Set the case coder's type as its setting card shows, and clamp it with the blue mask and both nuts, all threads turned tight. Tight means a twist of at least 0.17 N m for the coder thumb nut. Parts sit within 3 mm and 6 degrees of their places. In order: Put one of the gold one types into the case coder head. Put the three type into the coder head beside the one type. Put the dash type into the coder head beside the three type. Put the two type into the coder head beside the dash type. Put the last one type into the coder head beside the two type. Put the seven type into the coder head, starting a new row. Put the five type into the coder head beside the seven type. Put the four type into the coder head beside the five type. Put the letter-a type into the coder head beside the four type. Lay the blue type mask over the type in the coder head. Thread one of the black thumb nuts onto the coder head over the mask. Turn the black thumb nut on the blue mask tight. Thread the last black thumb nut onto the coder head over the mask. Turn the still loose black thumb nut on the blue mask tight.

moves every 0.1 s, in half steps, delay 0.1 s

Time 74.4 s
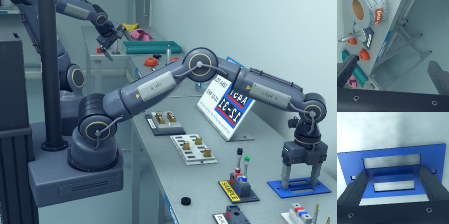C521 R599647506500600501596500526080e526569528 L452599701534571562438566458110e381532610

hold
hold
hold
hold
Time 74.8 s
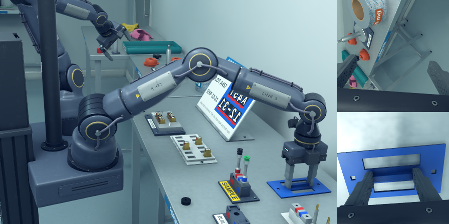C521 R599647506500600501596500526059e526569528 L452599701533571562438566458110e381532610

R500488500
R500474500
R497452501
R493434503498498499500
R478434519498490499500
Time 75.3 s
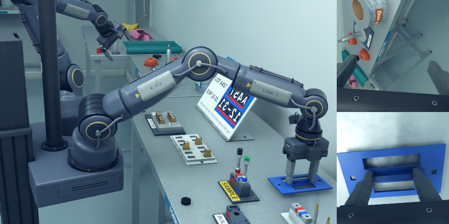C521 R599643506500600501597500526059e525567528 L452599701533571562438566458110e381532610

R453450543500480500500
R429466564500472500500
R419478571500468500500e430426533
R414484575499464502500
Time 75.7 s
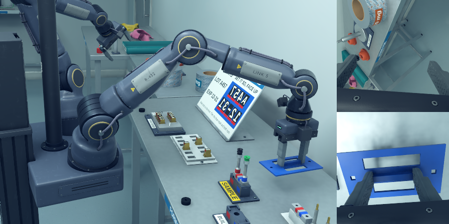C521 R591633514501600500593499538059e516555531 L452599701533571562438566458110e381532610

R413486577499464502500
R416486576500464500500
R417486575502464501500
R415486578501464503500
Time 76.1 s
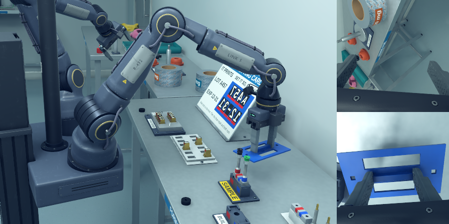C521 R573630529501600500580499560059e500542535 L451599701533571562438566458110e381533610

R415488578499464502500
R421490577500466500500
R420492581500464500500
R422494583502464501500
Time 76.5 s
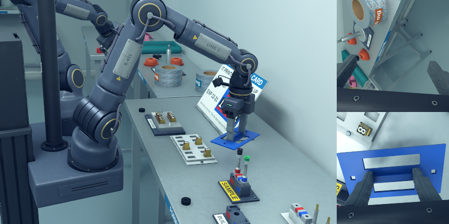C521 R558628544500600500564500577059e487534532 L452599701533571562438566458110e381533611

R422496583502464501500
R426498583500466500500
R427500586500466500500
R429500590499464502500
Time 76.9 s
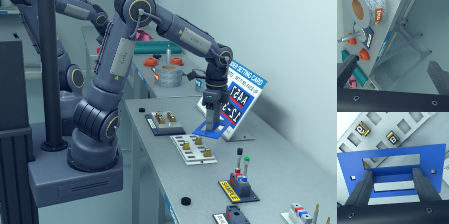C521 R540627563501600500539500592059e479531530 L451599701533571562438566458110e381533611

R431502591500464500500
R432504589500464500500
R433506587502466501500
R433506590502464501500
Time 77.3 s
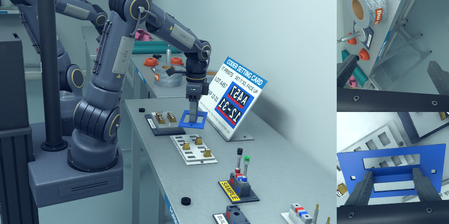C521 R525628582501600499514501599059e476530535 L451599701533571562438566458110e381533610

R435506589502466501500e489502550
R433506590500466500500
R438508584500468500500
R449516567500474500500
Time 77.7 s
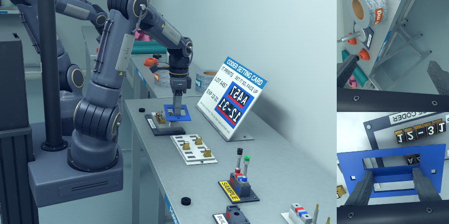C521 R511630601500600500489500599059e474531545 L451599701534571562438566458110e381532610

R466530545502484501500
R481530521502492501500
hold
R498502499
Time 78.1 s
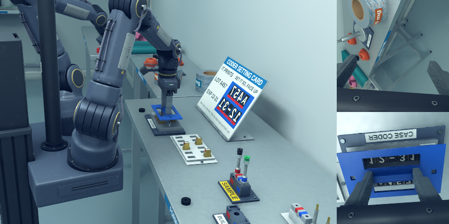C521 R504634611500600500476500597059e473533554 L451599701534571562438566458110e381533611

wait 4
R499498497
hold
hold
R499502497
R499506497
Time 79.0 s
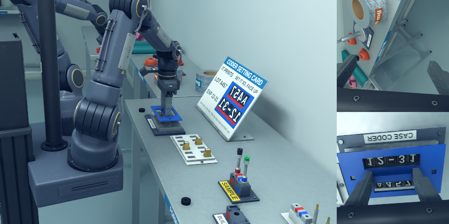C521 R503636611500600500475500597059e473533554 L451599701534571562438566458110e381533611

R499508497
R499506497
R501502498
R501500498
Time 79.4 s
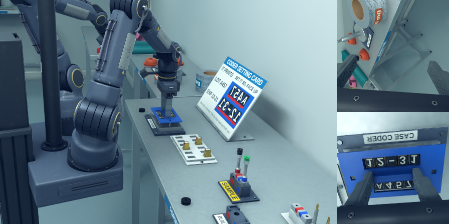C521 R503637611500600500475500597059e474533554 L451599701534571562438566458110e381533611

R498500499
R494502498
R495506497
R499508497
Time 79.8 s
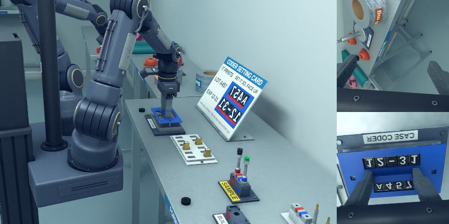C521 R503638611500600500475500597059e474533555 L451599701534571562438566458110e381533611

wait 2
R498498499
hold
R498500499
R499504497
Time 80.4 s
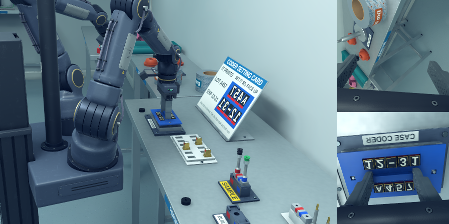C521 R503639611500600500475500597059e474534555 L451599701534571562438566458110e381533611

R499508497
R499508497
R500508500500500500515
hold
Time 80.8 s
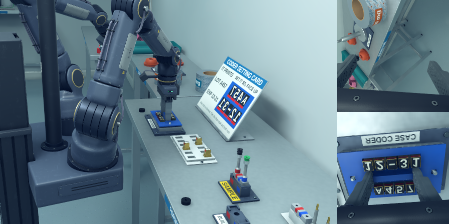C521 R503641611500600500475500597059e475534556 L451599701534571562438566458110e381533611

R498500499
hold
hold
hold
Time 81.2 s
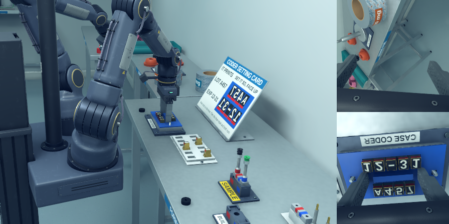C521 R503641611500600500475500597074e475534557 L451599701534571562438566458110e381533611

R499496497
R499482497
R497466501501496498472
R490458512501476498500
R482462524500454500500
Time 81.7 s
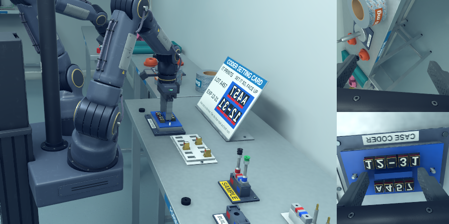C521 R503638611500600500474500597074e474533555 L451599701534571562438566458110e381533611

R475472534500434500500
R471484541500422500500
R467492543500418500500
R469494544500418500500
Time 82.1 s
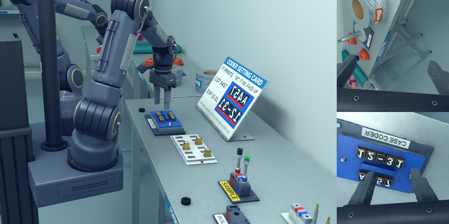C521 R499632618500600500436500577047e475533554 L451599701534571562438566458110e381533611

R470496542500420500500
R469498544500418500500
R467502543500418500500
R467504543500416500500
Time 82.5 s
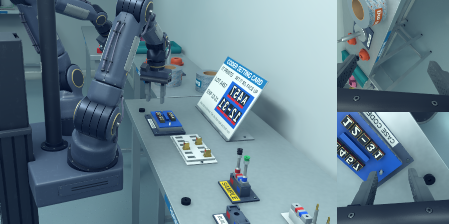C521 R492631627500600500404501529046e478536559 L451599701534571562438566458110e381533611

R468506541500418500500
R469508540500420500500
R470510542500418500500
R470510542500420500500
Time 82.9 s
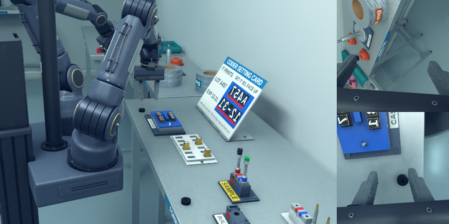C521 R485633636500600500405500470046e481540566 L451599701534571562438566458110e381533611

R473520537502434501500
R477530528502452501500
R487522513500476500500
R495508504500492500500
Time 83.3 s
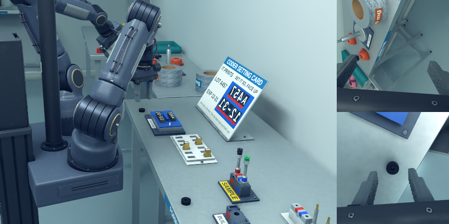C521 R480637644500600500430500429046e483545573 L451599701534571562438566458110e381533611

hold
hold
R499516497
R499536497
